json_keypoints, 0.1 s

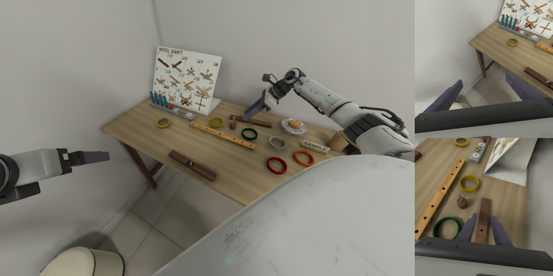R 531 -521 41, 43 35 -83, 63 -78 0, 43. L 485 148 181, 63 -14 -77, -21 -98 0, 128. Base. Head -32 47. Camera 138 -42 489, 58 -36 -73, -52 -85 0
{"right": {"points": [478.7, -563.7, 140.6, 510.9, -497.0, 41.1, 550.5, -545.7, 41.0]}, "left": {"points": [409.5, 164.1, 273.4, 469.5, 75.4, 181.6, 500.3, 220.2, 181.3]}, "base": [0.0, 0.0, 0.000], "head": [-0.550, 0.818]}

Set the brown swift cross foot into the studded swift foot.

{"right": {"points": [485.6, -557.8, 127.8, 517.3, -490.9, 28.3, 556.9, -539.6, 28.0]}, "base": [-0.1, 0.0, 0.000], "head": [-0.548, 0.818]}
